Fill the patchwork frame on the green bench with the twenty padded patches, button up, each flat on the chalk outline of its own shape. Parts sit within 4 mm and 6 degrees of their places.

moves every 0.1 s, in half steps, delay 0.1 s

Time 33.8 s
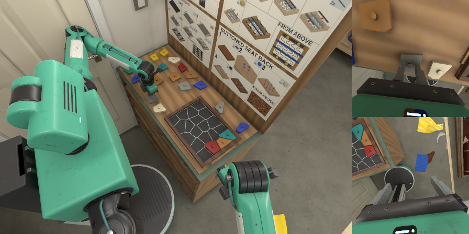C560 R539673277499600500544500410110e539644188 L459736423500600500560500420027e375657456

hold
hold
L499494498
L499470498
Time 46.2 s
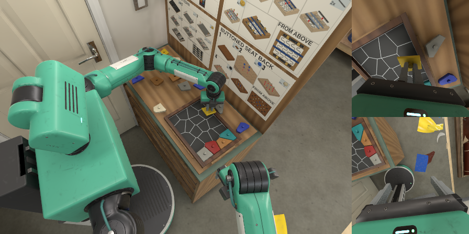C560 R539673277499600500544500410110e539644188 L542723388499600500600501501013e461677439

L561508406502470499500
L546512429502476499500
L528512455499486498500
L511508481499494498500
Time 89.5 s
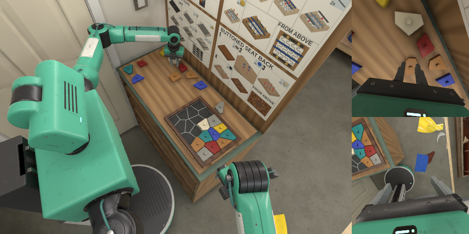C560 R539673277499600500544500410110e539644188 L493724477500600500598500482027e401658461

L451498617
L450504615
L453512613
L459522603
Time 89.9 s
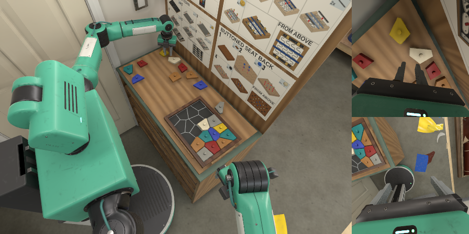C560 R539673277499600500544500410110e539644188 L482724503500600500598500482027e399657461

L468534576
L480538546e530512499
L490524520
hold
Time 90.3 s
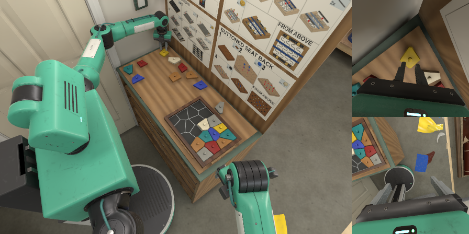C560 R539673277499600500544500410110e539644188 L475731520500600500598500482027e405660461

L499498498
hold
hold
hold
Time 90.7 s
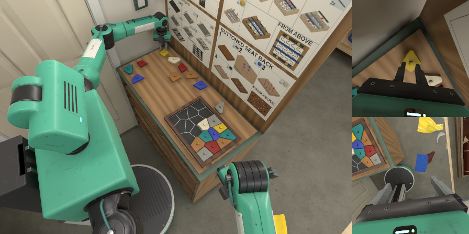C560 R539673277499600500544500410110e539644188 L475732521500600500598500482027e405660461

hold
L502496496
L502496496499500498500
hold
hold
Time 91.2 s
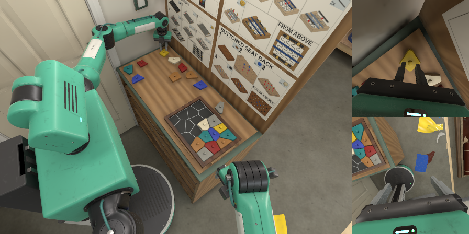C560 R539673277499600500544500410110e539644188 L476732521500600500598500482027e405660461

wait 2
Le503508498
hold
L498498497
hold
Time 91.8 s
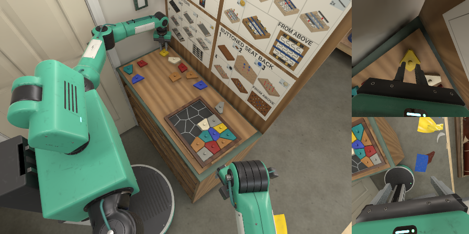C560 R539673277499600500544500410110e539644188 L475732521500600500598500482027e405661461

hold
L498506497
L498516497
L498520497
L499516498500500500473
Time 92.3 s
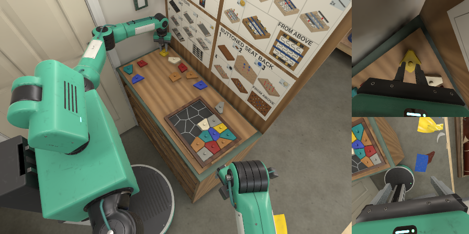C560 R539673277499600500544500410110e539644188 L475735521500600500598500482027e405662460

L499508498
hold
hold
L498494497
L498470497
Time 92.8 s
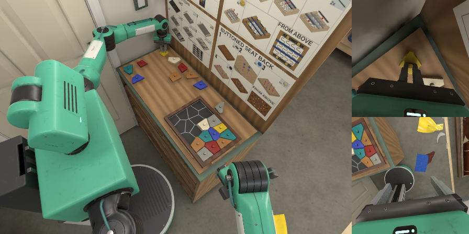C560 R539673277499600500544500410110e539644188 L475736521500600500598500482013e406662460

L501444494
L505434481
L511442459
L522462427
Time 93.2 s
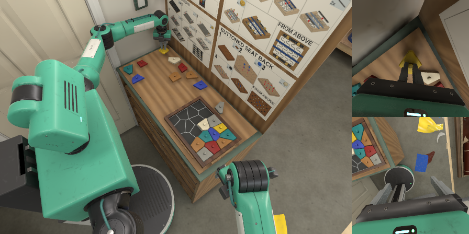C560 R539673277499600500544500410110e539644188 L476727519500600500598500482013e403660461

L530482398500498500500
L536494380
L538496374
L539498371e497498500
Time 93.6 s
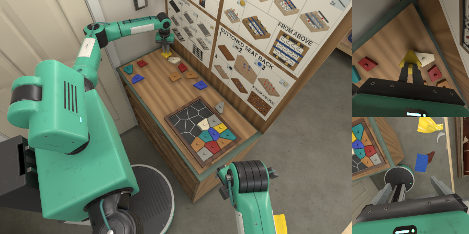C560 R539673277499600500544500410110e539644188 L482723500500600501599500483013e397658461

L539498371498498501500e511496501
L539498371
L539500371
L539500371
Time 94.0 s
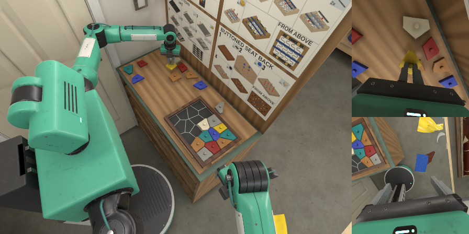C560 R539673277499600500544500410110e539645188 L490722473500600501599500484013e397658461

L538500374
L538500374499498498500
L538498374e563514496
L537498372e572508495
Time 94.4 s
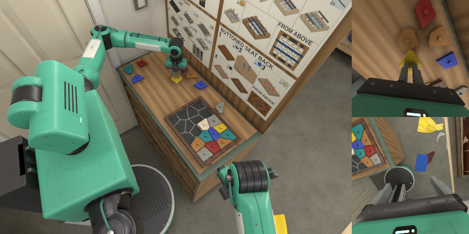C560 R539673277499600500544500410110e539644188 L498723446500600501599500485013e406661461

L537498372
L537500372
L538498374498498501500
L537498375
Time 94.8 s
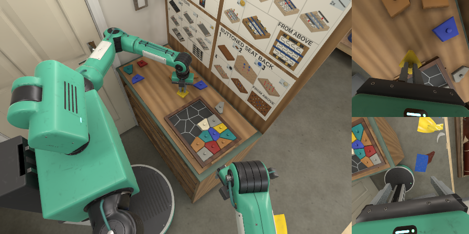C560 R539673277499600500544500410110e539644188 L506723419500600501599500485013e422664459

L537498375e601518467
L537500375e603514460
L537500375
L535504379499498498500
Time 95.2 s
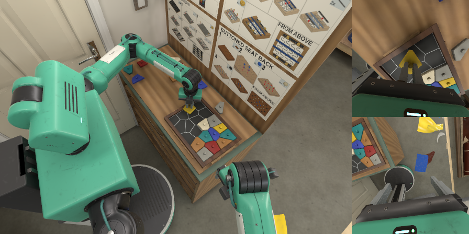C560 R539673277499600500544500410110e539644188 L515723392499600500599501486013e443668452

L532510389
L523514416
L514514446
L504508476500500500500
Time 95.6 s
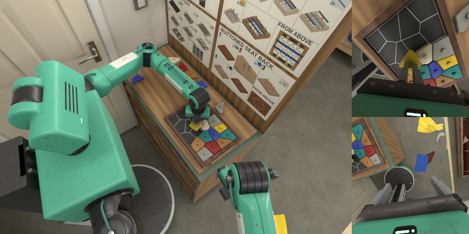C560 R539673277499600500544500410110e539644188 L522725369500600500599500487013e461673440

L499502493
hold
hold
hold
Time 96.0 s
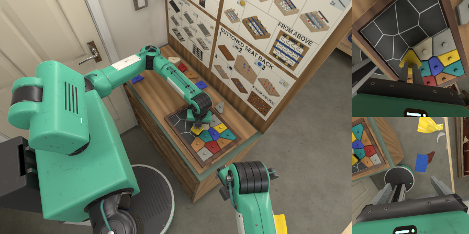C560 R539673277499600500544500410110e539644188 L523726366500600500599500487013e464674438

hold
L495498504
L494500505
L495500504
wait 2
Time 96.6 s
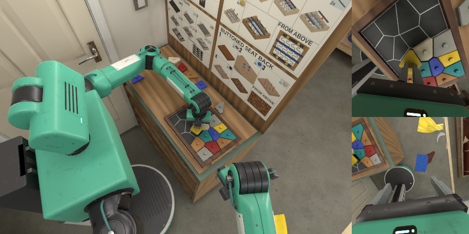C560 R539673277499600500544500410110e539644188 L522727367500600500599500487013e463674439

L497510500
L496520498500502500500e500506497
L496528498e499508498
L497528500
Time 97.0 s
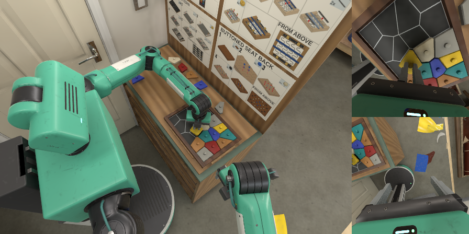C560 R539673277499600500544500410110e539644188 L522729366499600501599501486013e463675438

L498524501
L498514501499500498514
L497506500
hold
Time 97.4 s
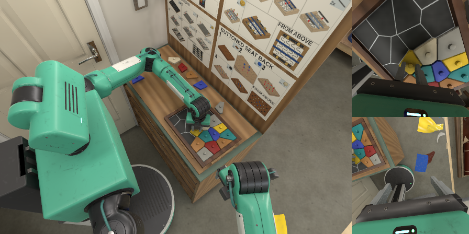C560 R539673277499600500544500410110e539644188 L522734366500600500599500486027e463677438

hold
L498494501
L498472501
L495452504
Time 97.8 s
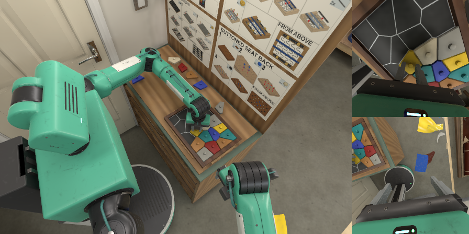C560 R539673277499600500544500410110e539644188 L522733366500600500599500486027e462677438

L485450514
L471460528
L448476553500502500500
L428488577e413478558
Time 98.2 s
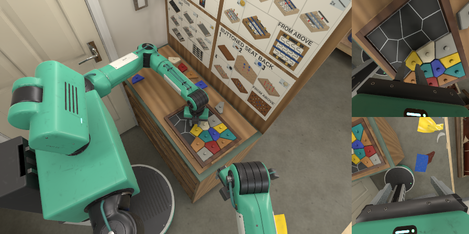C560 R539673277499600500544500410110e539644188 L518724370500600500599500486027e460673441

L413496591500502500500
L411496595
L409498594501502502500
L410498593501502502500
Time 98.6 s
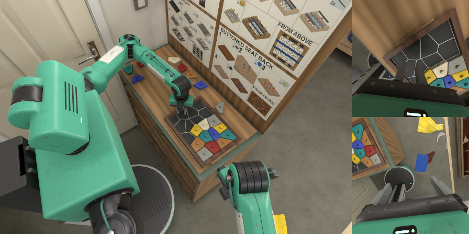C560 R539673277499600500544500410110e539644188 L501723390501600500599499484027e437669454

L410500593500502500500
L410500593500502500500e360464518
L410498593e361460507
L410498593501502502500e365458496
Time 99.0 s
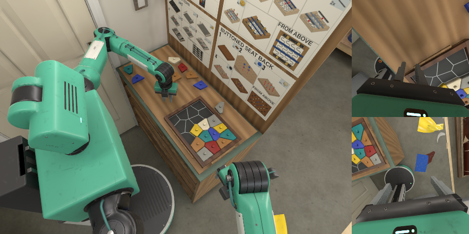C560 R539673277499600500544500410110e539644188 L482723410501600500598499483027e407663460

L410500593
L413498593500502500500
L412498592500502500500
L410498593501502502500
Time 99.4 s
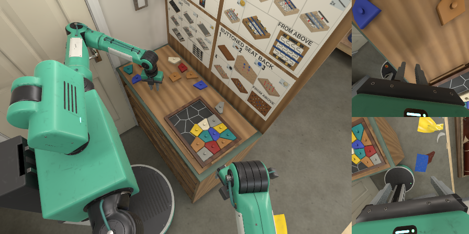C560 R539673277499600500544500410110e539644188 L463723430501600499598499481027e378654457

L410500593501502502500
L412502592500502500500
L415512589500502500500
L422524582501502502500
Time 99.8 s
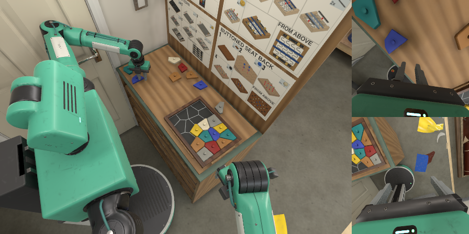C560 R539673277499600500544500410110e539644188 L444724450501600499598499480027e356645448

L440536562e474490483
L462538540e489500493
L481524518
L492508503
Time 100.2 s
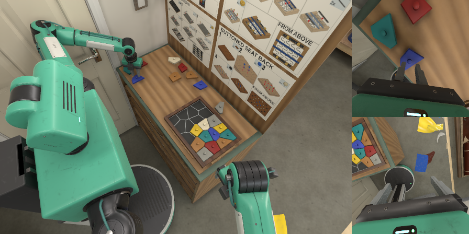C560 R539673277499600500544500410110e539644188 L433732462500600499598500479027e349642444

L499498498
hold
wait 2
L502498496
hold
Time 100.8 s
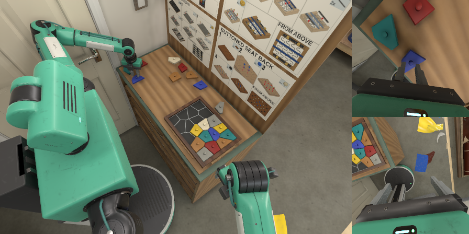C560 R539673277499600500544500410110e539644188 L433732462500600500598500479027e348642443

hold
hold
L499508498
L499518498
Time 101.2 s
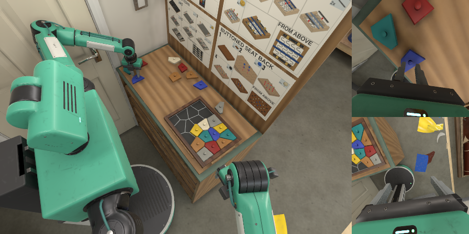C560 R539673277499600500544500410110e539644188 L433732462500600500598500479027e349642444

L499520498
L500516497500500500473
L499508496
hold
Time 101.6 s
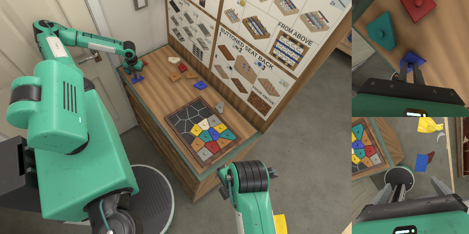C560 R539673277499600500544500410110e539644188 L433736462500600500598500479013e350642445

hold
L499496498
L499470498
L500444497500502500500
L508436484500506500500
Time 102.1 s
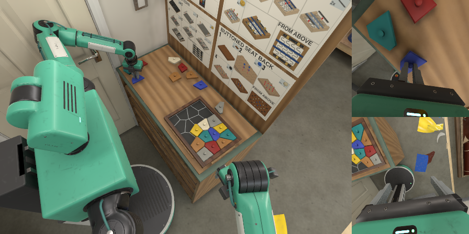C560 R539673277499600500544500410110e539644188 L433734462500600500598500479013e349642444

L523444467500514500500
L544464440500526500500
L563482418500536500500
L572494403500540500500
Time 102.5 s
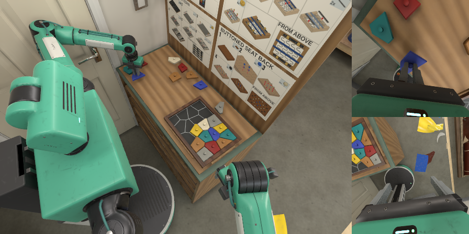C560 R539673277499600500544500410110e539644188 L438723455500600500595500468013e349642444

L575498398500542500500
L576498395500544500500
L575498398499544498500
L577500397499544498500e612544539
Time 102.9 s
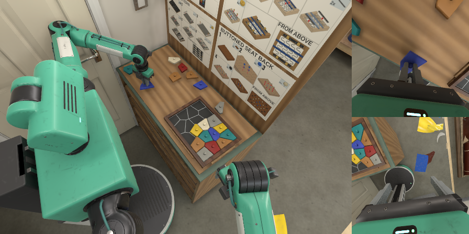C560 R539673277499600500544500410110e539644188 L454723434499600500581501441013e365649453

L576500395500544500500e628542534
L577498397500544500500
L574498397500544500500
L575498398500544500500
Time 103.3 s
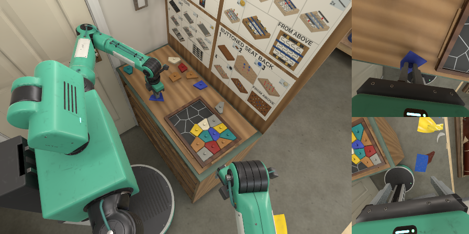C560 R539673277499600500544500410110e539645188 L471723412500600500557501418013e391659460

L575498398499544498500
L577498397499544498500e650528477
L574498397500544500500e649518467
L574500397500544500500
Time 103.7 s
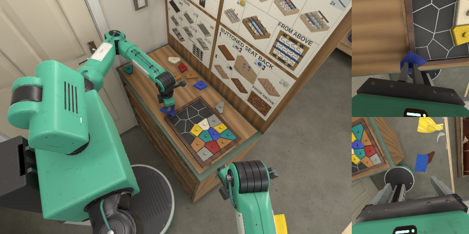C560 R539673277499600500544500410110e539644188 L487723390500600501527501404013e423667458

L574502399499542498500
L573504402499542498500
L565508408499540498500
L548512432499530498500
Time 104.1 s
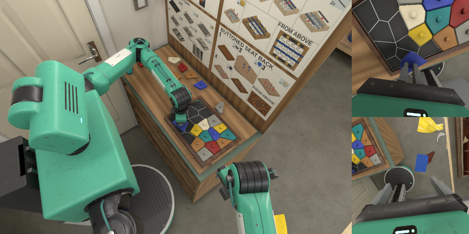C560 R539673277499600500544500410110e539644188 L503723369499600501495501400013e453670446

L530514457499518498500
L512508480
L502502496500502500500
hold
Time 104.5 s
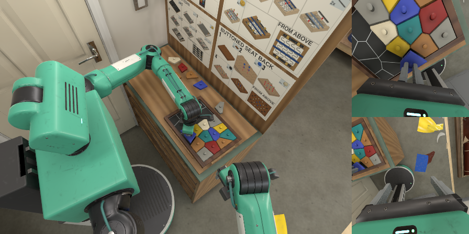C560 R539673277499600500544500410110e539644188 L511726358500600501480501402013e464673438

hold
hold
hold
L495498504
hold
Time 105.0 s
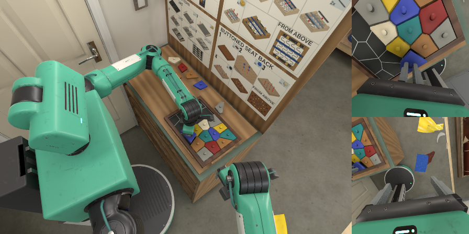C560 R539673277499600500544500410110e539644188 L511726358500600501480501402013e464673438

hold
L496500501
hold
hold
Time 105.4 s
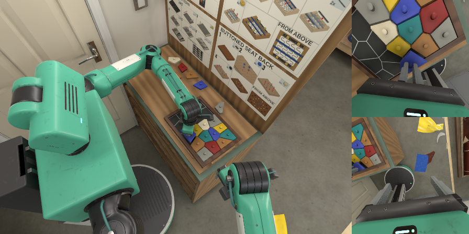C560 R539673277499600500544500410110e539644188 L511726358500600501480501402013e464673438

L499510498499502498500
L499522496
L499530496500502500500
L499528498e502508496
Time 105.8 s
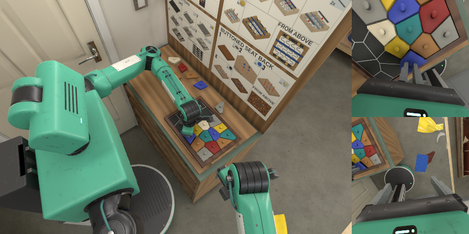C560 R539673277499600500544500410110e539644188 L511729358500600500479500402013e464674438

L497524500
L496516501502500499514
hold
hold
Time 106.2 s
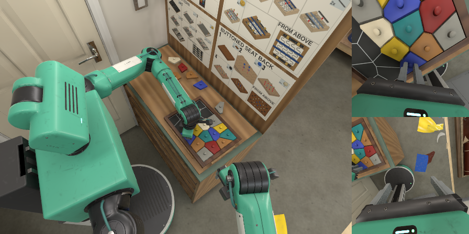C560 R539673277499600500544500410110e539644188 L511734358500600501478501402026e464676437

hold
L498494501
L498474501
L497452502
L495450516
